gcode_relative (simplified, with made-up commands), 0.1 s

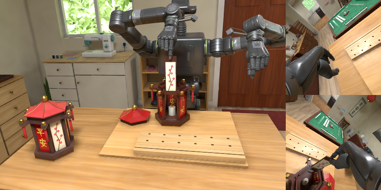R 476 -25 364, 14 -4 -99, 98 -14 14, 0, tips 16 39 124, 18 53 126, 6 45 63, -10 43 56, -22 42 51. L 506 317 290, 6 -1 -100, -100 0 -6, 18, tips 15 -23 124, 15 -70 126, 6 -43 74, -10 -40 66, -22 -39 60. Base. Camera 1505 74 589, -91 -21 -37, -20 98 -6

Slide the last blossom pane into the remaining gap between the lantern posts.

T1 G91 G1 X0.4 Y0.0 Z-9.1
T2 G91 G1 X0.0 Y0.0 Z0.0 A0.0 B0.0 C0.0 S18.4
